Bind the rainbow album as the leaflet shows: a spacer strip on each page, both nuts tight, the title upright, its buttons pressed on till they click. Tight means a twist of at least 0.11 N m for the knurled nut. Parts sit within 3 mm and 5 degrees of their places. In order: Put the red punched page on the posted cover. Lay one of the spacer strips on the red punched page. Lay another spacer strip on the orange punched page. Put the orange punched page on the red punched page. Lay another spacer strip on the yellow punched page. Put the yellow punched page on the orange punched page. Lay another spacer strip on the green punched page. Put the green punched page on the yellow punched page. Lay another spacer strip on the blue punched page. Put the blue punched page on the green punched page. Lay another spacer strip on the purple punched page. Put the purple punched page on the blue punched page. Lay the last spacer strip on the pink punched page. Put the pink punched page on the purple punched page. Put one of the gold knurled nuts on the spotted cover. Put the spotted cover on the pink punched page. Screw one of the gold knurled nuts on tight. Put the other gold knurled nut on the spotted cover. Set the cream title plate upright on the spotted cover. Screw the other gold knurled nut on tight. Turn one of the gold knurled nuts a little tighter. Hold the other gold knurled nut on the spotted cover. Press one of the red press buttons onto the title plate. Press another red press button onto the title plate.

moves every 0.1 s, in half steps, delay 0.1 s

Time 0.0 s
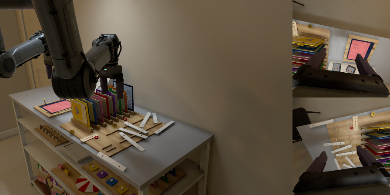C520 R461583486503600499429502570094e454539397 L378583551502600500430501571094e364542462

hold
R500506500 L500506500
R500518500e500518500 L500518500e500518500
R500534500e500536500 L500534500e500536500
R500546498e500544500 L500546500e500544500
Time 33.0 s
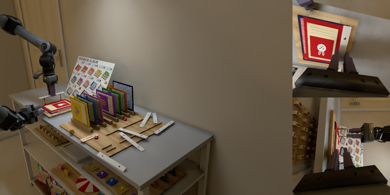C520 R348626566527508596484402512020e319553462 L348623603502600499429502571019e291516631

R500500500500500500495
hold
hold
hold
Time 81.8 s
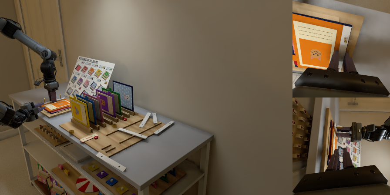C520 R350620564525506597478403512015e325552449 L348633602502600500430501571019e291521625

R513448487494484476500 L498466502
R515446483494484474503 L498462500500502500500
R517444483494484474500 L496460498502508500500
R519442484494482474500 L492464499502512500500e497476516
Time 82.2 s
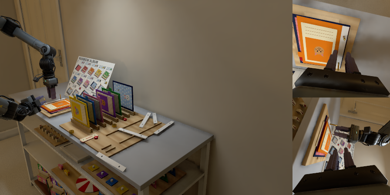C520 R353608561515507599459410513018e331548437 L348625602502600500431502572028e289517628

R521444484494482474500 L488468499504516500500
R523448484496484474500 L484470499504522500505
R525454484496484474500 L480474500506526501500
R529456489494482474500 L480480500508528501500
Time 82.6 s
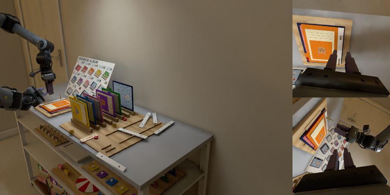C520 R357597557503510599441420510019e341543427 L345617603503600503442499581028e288512632

R538458493494482472506 L482480498506530501497
R542462494494484472503 L480478500506530501500
R544464496494484474500 L480478502508530499500
R544464496494482474500 L482480500508530499507
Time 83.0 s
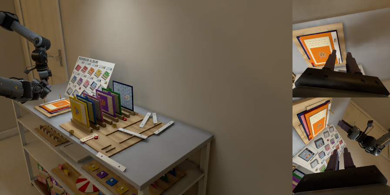C520 R365588555493516598424435505025e355539422 L340613603504600508462494592033e286509635

R548464498494482474500 L480480498506530501500
R548466498494484474500 L478478500506530501500e495478512
R546468498494484474500 L478478500508532499500e493476513
R544470498494482474500 L480478498508532499500
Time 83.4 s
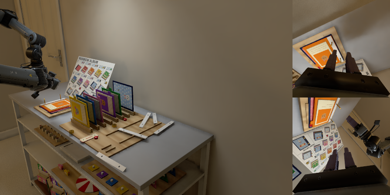C520 R376581554484523596413451497022e370534421 L336608603506599512485489598030e284504637

R544476494494482472500 L480480496506530501500
R540480493494484472500 L480480498506530501500
R533486487494484474505 L480478498508530499500
R529496483494482474500 L480478498508530499504
